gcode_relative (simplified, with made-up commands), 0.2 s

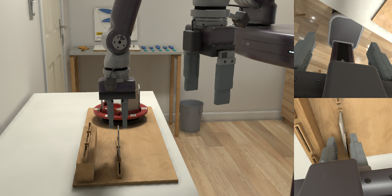R 476 -211 115, -1 0 -100, -95 32 1, 25. L 404 90 273, 0 0 -100, 0 -100 0, 94. Base. Camera 771 620 444, -40 -87 -28, -91 42 1

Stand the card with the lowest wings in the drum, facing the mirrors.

T1 G91 G1 X-0.5 Y0.7 Z-28.1 A0.0 B0.0 C0.0 S24.4
